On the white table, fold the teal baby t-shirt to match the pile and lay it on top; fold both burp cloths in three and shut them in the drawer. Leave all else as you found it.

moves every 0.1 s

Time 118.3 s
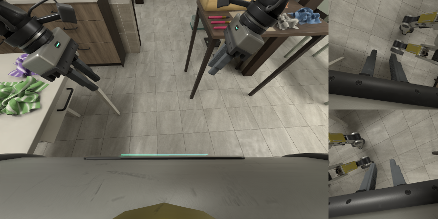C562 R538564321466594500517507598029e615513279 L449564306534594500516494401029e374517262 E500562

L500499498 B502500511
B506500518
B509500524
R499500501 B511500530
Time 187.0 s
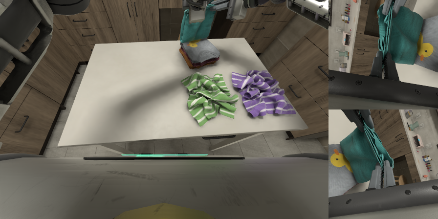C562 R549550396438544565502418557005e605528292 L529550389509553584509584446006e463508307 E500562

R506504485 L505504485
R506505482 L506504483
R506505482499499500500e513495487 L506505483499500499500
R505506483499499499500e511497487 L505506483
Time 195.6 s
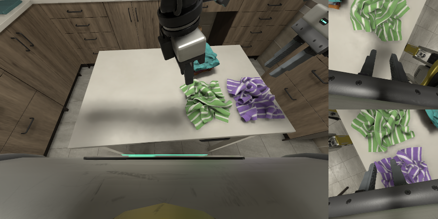C562 R577557313474596498512505599031e627520253 L516557306526597501521496402031e429506308 E500562

R500480500e500479500 L500480500e501479500
R500479500e500479500 L500479500e500479500
R500479500e500479500 L500479500e500479500
R500481500e500479500 L500481500e500480500
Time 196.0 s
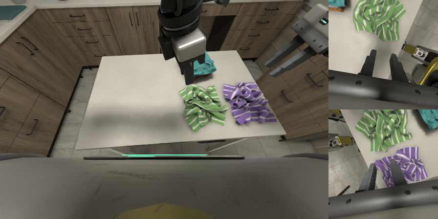C562 R577557313474596498512505599031e627518253 L516557306526597501521496402031e429505308 E500562

R500488500e500482499 L500488500e500484501
L500496500
hold
hold
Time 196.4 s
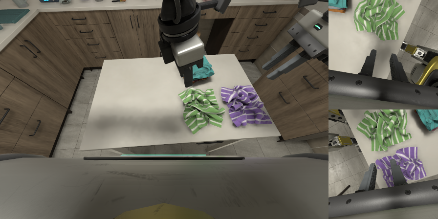C562 R577560313474596498512505599031e628520253 L516560306525597501521496402031e430507308 E500562

hold
hold
R500499500 L498509496
L495520492500500499500
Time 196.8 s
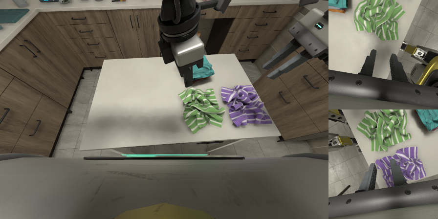C562 R577559313474596498512505599031e627520253 L516560306526597502521496402031e429507308 E500562

L494525491500500498500
L494525491500500498500
L495524491500500498500
L495524491
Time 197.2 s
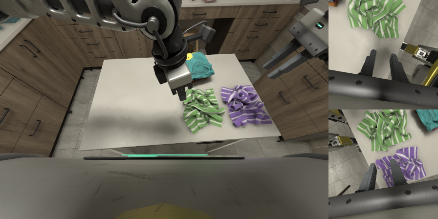C562 R577559313474596498512505599031e628520253 L513571302528596501521495402031e426513309 E500562

L494524490500500498500
L494524490
L494524491500500498500
L495524491
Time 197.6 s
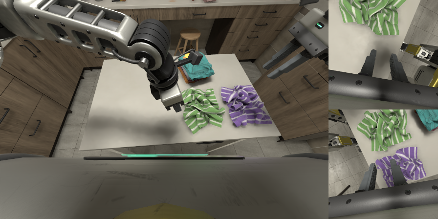C562 R577559313474596498512505599031e627520253 L510583297531595501521495402031e423520309 E500562

L495524491500500499500e495512500
L494524491500500498500e495513499
L494524491e496514498
L495522491500500499500
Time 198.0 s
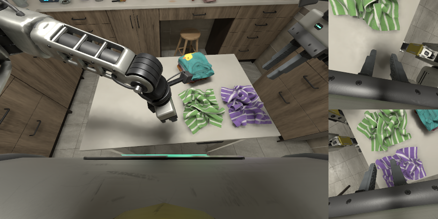C562 R577559313474596498512505599031e628520253 L508594293533594501521494402031e421526308 E500562

L497513495500500499500
L499504498
hold
L500500500
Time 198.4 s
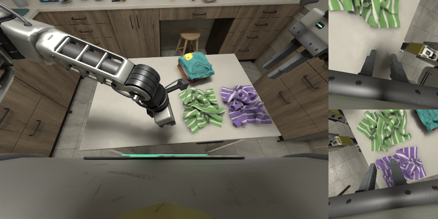C562 R577559313474596498512505599031e628520253 L507597292534594501521494402031e420528308 E500562

R499503499 L502500501
R495515495501501500500 L510501500500498500500
R492527490501502501500 L518503499501496500500
R491532488501502502500 L521504499501496500500
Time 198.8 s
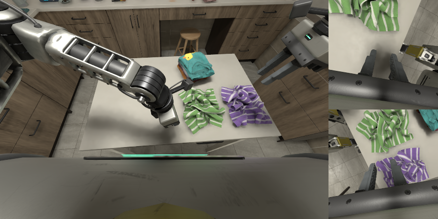C562 R575564311474596500513504599031e628522250 L510598292534594502523494403031e425530309 E500562

R491532488501502502500 L521504499501497500500
R490531489501503502500 L520505499501496499500
R491530490501503502500 L519505499501496499500
R492529491501502502500 L517505499501496500500
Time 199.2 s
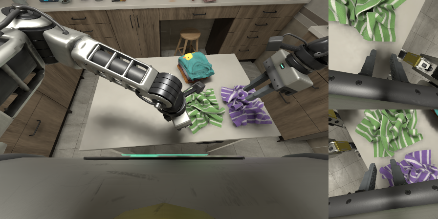C562 R570580306470596502517503599031e629524246 L520600291534594506529495404031e435533311 E500562

R492528491501502501500 L517506499502496500500
R493526491501503501500 L516507499502497500500e519504501
R493525492501503502500 L514507500501497500500e517504500
R494525493502502502500 L513507500501496499500e515506499
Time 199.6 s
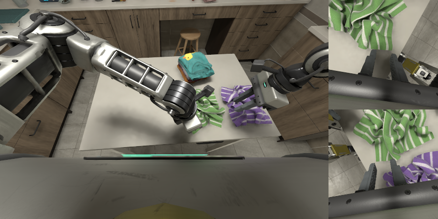C562 R567590302469595504520502598031e629526244 L526603291534594510533498406031e443536311 E500562

R494524493501502502500 L512508499501496499500
R495522494501502502500 L510508499501496500500
R496521496501502501500 L509508500501497500500
R496520497501503501500 L507508500501497499500
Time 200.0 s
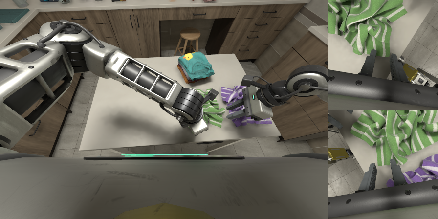C562 R565602299466594507524501597031e629527244 L532607291534593513539499408031e449539311 E500562

R497519497501503502500 L505508500501496499500
R498518498501502502500 L504509500501496500500
R499518499501502501500 L502509500501497500500
R499517500 L501510501
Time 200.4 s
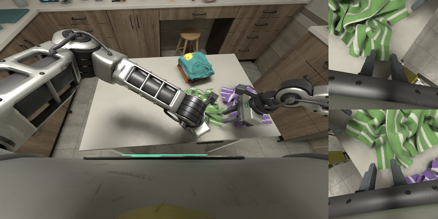C562 R564610298464593510527500596031e629528246 L534611291533593517544500410031e451542310 E500562

R500516500 L500513500500499500500
R501516500 L500515500
R500516500 L500516500
R500515500 L500515500
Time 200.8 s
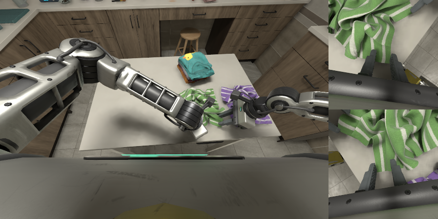C562 R564618298464593510528500596031e628530250 L534617291533593517545500411031e452546308 E500562

R500512500e499501508 L500514500
R500509500e499499507 L500511500
R500505501 L500507500
R500503500
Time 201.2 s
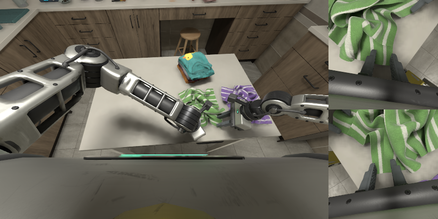C562 R564621298464593510528500596031e628530252 L534622291533593517545500411031e452549308 E500562

L500501500500500500497
L500501500500500500509
R500502500500500500494 L500501500500500500496
L499501501
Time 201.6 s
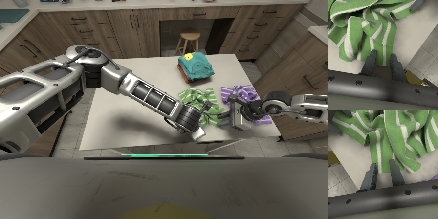C562 R564621299464593511528499596025e628530252 L534622291534593517545500411024e452549308 E500562

hold
hold
R501503500499500500495 L499501501500500500495
R501502501 L499501502
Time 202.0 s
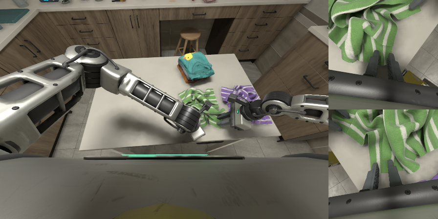C562 R564621299464593511528499596020e628530252 L534622291534593517545500411019e452549308 E500562

R501502502499500500495 L499501503500500500495
R501503504 L498501504
R502502504500500500495 L498501504500500501496
R502502504 L498501504
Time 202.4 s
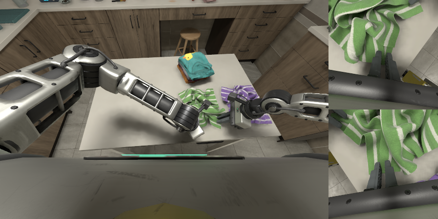C562 R564621300464593511528499596009e628530253 L533622292534593517545500411010e451549308 E500562

R502503503500500500497 L498501504500500500497
R502503504 L498501504
R501503502499500500505 L499501503
hold
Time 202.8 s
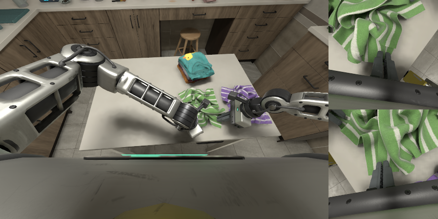C562 R564621301464593511528500596005e627530254 L533622293534593517545500411005e450549308 E500562

R501503501
R501503501500500499495 L500501502500500501495
hold
L499501502
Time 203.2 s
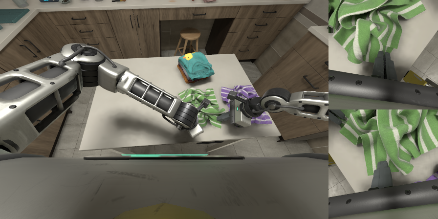C562 R564621302464593511528499596000e627530254 L533622293533593517545500411002e450548308 E500562

hold
hold
hold
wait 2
R501498500500500500510
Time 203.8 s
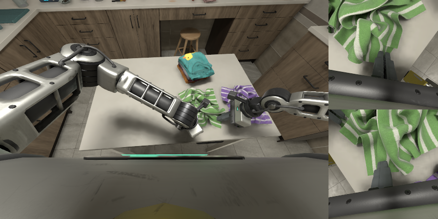C562 R564621301464593511527499596000e627530254 L532622293533593517545500411002e450548308 E500562

R501493499500500500512
R500491498
R500493498500501500504
R500496499500501499500
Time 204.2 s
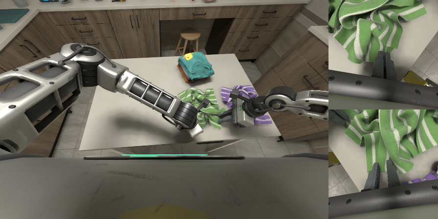C562 R565618301464593511528499596016e628530251 L532622293533593517545500411002e450548308 E500562

R500499498501502497505
R500500497502502496500 L500501501
R500501496502502496505
R500501496502503497500
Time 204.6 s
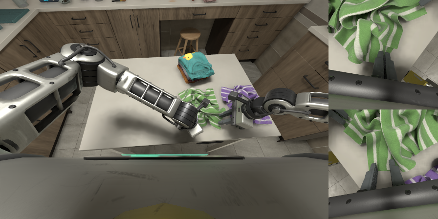C562 R564618299470594514531496595026e628530251 L532622293533593517545500411002e450548308 E500562

R500501497502503497504
R499500498501502496500
R499500499501502496500
R500502500
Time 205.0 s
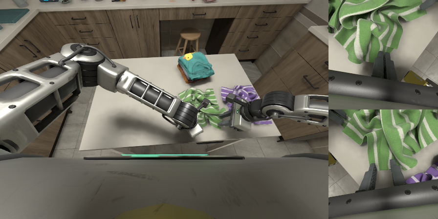C562 R564618298476595518534491594030e628530251 L532622293533593517545500411002e450548308 E500562

R501504500
R500506500
R500507500
R500506500
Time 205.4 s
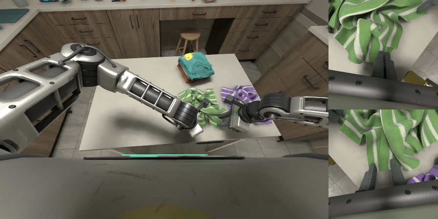C562 R564621298476595518534491594030e628531252 L532622293533593517545500411002e450548308 E500562

R500504500
R500503500
R500501500501500500496
R501501501
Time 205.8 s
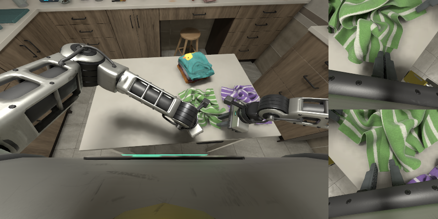C562 R564621298476595518534491594026e627531253 L532622293533593517545500411002e450548308 E500562

R501501502501500500495
R501501503502500499500
R501501503503500499495
R501501503503500499500
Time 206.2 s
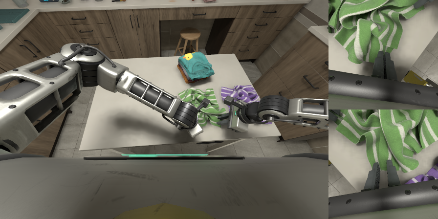C562 R565621299476595521534488593017e628531253 L532622293533593517545500411002e450548308 E500562

R501501503504501499496
R501501503504500498500
R502501503503500499497
R502502503
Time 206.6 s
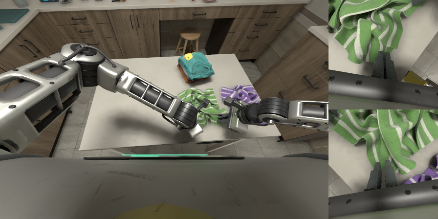C562 R565621300478594526534483592010e628531252 L532622293533593517545500411002e450548308 E500562

R502502503501500499497
R501502503500500499500
R501502502
R501502502
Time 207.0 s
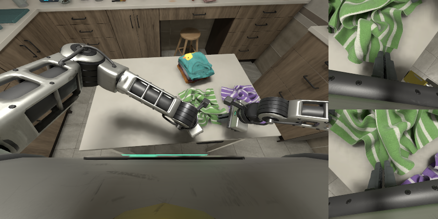C562 R565621301478594526534482592007e628531252 L532622293533593517545500411002e450548308 E500562

hold
hold
hold
R501502501
hold
hold
hold
hold
hold
hold
hold
R501502501
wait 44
R500496501499497501500 L499495501501500501500
